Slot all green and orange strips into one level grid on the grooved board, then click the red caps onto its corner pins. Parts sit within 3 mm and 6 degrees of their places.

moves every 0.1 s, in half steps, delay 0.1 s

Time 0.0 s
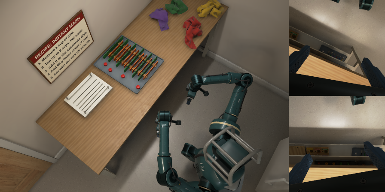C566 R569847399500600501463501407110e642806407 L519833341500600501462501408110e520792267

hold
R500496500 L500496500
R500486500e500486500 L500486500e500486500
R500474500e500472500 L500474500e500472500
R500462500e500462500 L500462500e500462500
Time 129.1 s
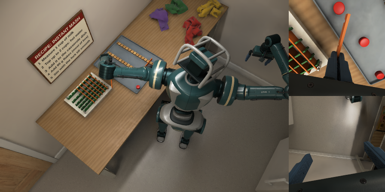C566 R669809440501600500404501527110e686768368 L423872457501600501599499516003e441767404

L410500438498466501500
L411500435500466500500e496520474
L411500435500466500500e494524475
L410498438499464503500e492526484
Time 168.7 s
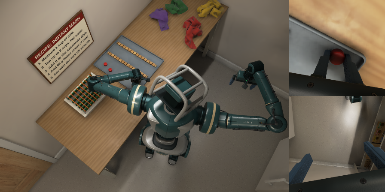C566 R638809398501600500404501527110e655768326 L476895441500600502464502407029e410820411

hold
L500496500
L498472501
L492448498500498500500
L458444489500486500500
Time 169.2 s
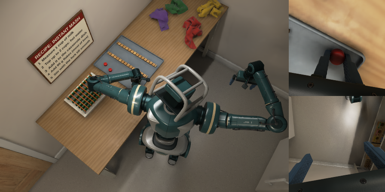C566 R638809398501600500404501527110e655768326 L476892441500600502464502407029e410819410

L422456480499472498500
L401470477499466498500
L394480474500464500500e476394411
L394484465498466501500e489402410
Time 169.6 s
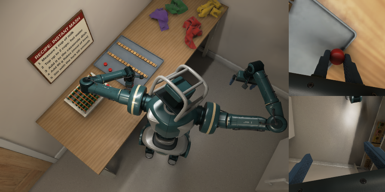C566 R638809398501600500404501527110e655768326 L462883438500600502480502402029e403801398

L397484455498466501500
L401486446498466501500
L407486438500466500500
L414484429500466500500
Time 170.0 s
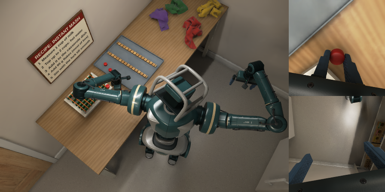C566 R638809398501600500404501527110e655768326 L440880428500600501506501400029e403781379

L419484423498466501500e532438419
L422486424498464501500e534452425
L420488427498462501500e533462432
L412492434500462500500
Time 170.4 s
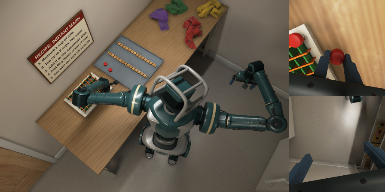C566 R638809398501600500404501527110e655768326 L422876413500600501532501405029e410767362

L407496440500462500500
L402498445497464499500
L402500445497464499500
L402500445498464501500
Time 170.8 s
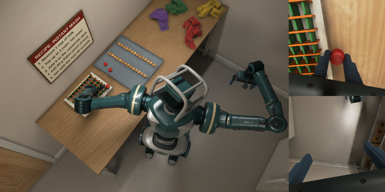C566 R638809398501600500404501527110e655768326 L402875399500600501557500418029e415764351

L406500447499464503500e500524469
L424506458499472503500e495526477
L448512469498480501500e492522491
L472510485e494512501
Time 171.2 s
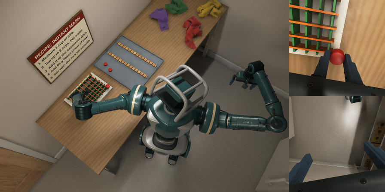C566 R638809398501600500404501527110e655768326 L383876388500600501576500435029e415769345

L490504495500496500500e498502501
L500500500
hold
hold
